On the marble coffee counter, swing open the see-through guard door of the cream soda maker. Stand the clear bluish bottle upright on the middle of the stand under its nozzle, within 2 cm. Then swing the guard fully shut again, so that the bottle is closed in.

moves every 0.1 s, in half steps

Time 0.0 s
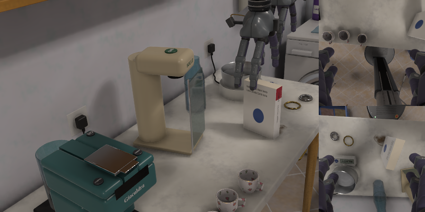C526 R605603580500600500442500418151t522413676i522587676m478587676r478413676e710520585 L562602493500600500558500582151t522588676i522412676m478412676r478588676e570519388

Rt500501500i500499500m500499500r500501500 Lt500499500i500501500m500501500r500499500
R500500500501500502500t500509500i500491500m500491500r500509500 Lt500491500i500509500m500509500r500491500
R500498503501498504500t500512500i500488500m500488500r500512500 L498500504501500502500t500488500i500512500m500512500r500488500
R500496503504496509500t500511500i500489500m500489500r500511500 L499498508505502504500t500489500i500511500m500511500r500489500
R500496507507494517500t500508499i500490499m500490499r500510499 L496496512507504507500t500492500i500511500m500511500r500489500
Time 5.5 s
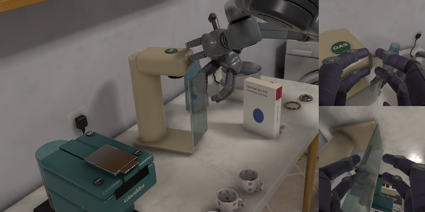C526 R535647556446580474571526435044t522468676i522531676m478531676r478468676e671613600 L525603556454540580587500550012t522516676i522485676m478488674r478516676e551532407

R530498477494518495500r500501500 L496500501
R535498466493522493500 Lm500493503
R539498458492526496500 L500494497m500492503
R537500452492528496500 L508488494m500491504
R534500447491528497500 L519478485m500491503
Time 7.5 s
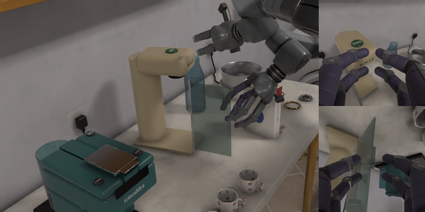C526 R547647513429571503505510401044t522468676i522531676m478531676r478468676e660625590 L530591537454540580587500550012t522516676i522485676m478484676r478516676e562533383

R509498496t500496500i500504500m500504500r500496500
R520496493t500488500i500513500m500513500r500487500
R533492492t500480500i500521500m500521500r500479500
R541490496t500475500i500526500m500526500r500474500
R535488512499502498500t500474500i500527500m500527500r500473500
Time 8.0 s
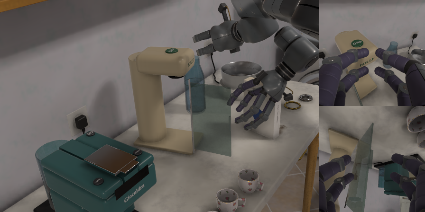C526 R554645512429571503505510401091t522444676i522555676m478555676r478445677e663625591 L530591537454540580587500550012t522516676i522485676m478484676r478516676e562533383

R523488533t500480500i500522500m500522500r500479500
R511486558500504497500t500488499r500487499
R502482579
R498480592500504497500t500498500e553464534
R498480599500506497500e554462533
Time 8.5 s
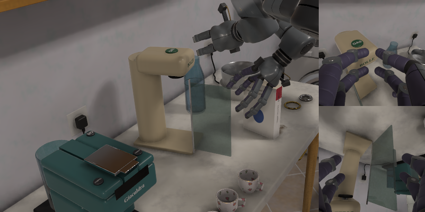C526 R556640531431572506502510401125t522428676i522572676m478572676r478428676e675619599 L530592537454540580587500550012t522516676i522485676m478484676r478516676e562533383

R498480602502506499500e555466527
R498480602502506499500e554468521
R496486603500508500500
R495492601498510501500
R493500602498512501500
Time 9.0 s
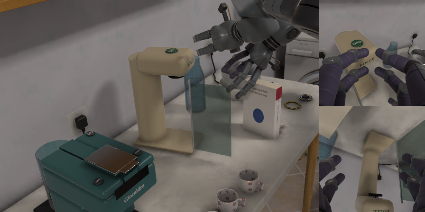C526 R555636560432572511494510401125t522427676i522572676m478572676r478428676e690611604 L530591537454540580587500550012t522516676i522485676m478484676r478516676e562533383

R492504603500514503500
R490512602498514504500
R489514600497514507500
R488520598496516508500
R488524598496518508500e523492501
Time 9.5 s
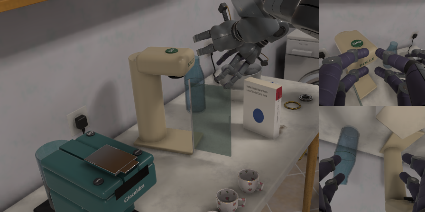C526 R552640589431570518480506402125t522427676i522572676m478572676r478428676e699608605 L530591537454540580587500550012t522516676i522485676m478484676r478516676e562533383

R487528597496518508500
R485530591497518509500
R488528577497518509500
R490524563497514507500
R493516542498510504500
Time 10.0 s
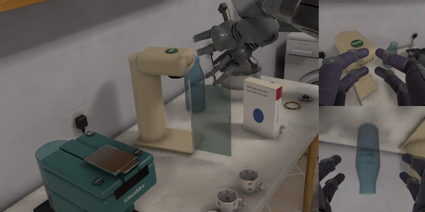C526 R549648611429566526465500406125t522427676i522572676m478572676r478428676e701609604 L530591537454540580587500550012t522516676i522485676m478484676r478516676e562533383

R497510524500506503500
R500504510
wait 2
R499500498
Rt500506500i500497499m500497499r500505500
R496506501t500507500
